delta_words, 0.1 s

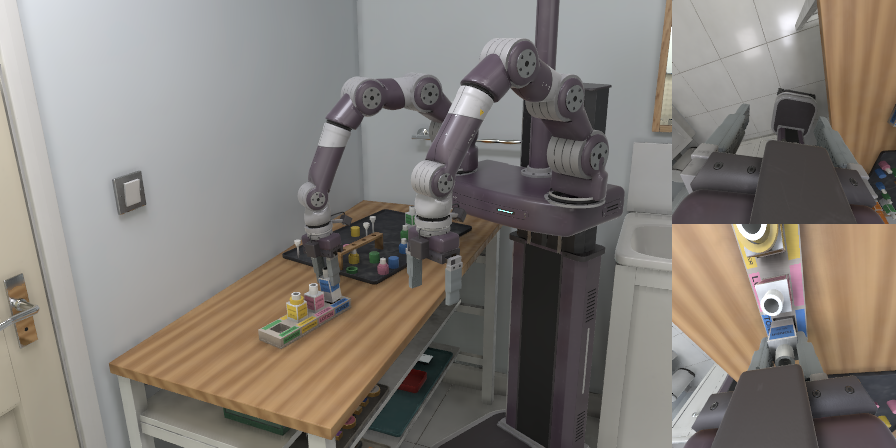R -53 652 1479, 11 99 1, -76 8 64, 36. L 166 530 1127, 0 100 0, -58 0 82, 94. Base. Camera 742, -2 32 95, 100 5 0

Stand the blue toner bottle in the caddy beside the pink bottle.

R left 3 down 2 near 1 tipaway 0 close 5 L right 0 tipaway 0 B500500500
